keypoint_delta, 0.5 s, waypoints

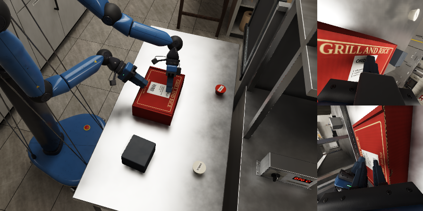R -17 944 815, 83 51 -25, -49 86 14, 18. L 107 967 804, -7 76 -64, -9 -64 -76, 0. Base. Camera 1067, 5 81 59, 100 -6 0

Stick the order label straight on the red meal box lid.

R493517465495510500493508501 L488502504500501501500501501 B500500500
